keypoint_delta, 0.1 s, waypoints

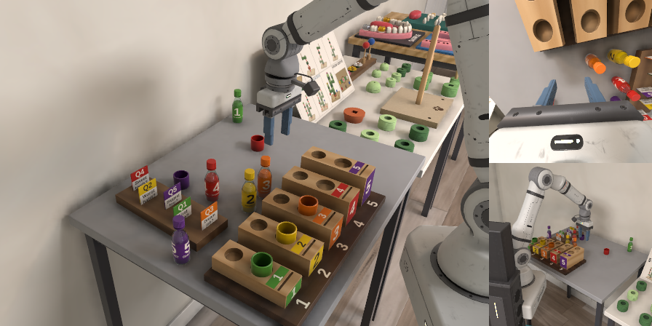R 85 501 905, 0 100 0, -65 0 -76, 55. Base. Camera 1417, 1 54 84, 100 -1 0

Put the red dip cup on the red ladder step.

R484511564500500503500501503
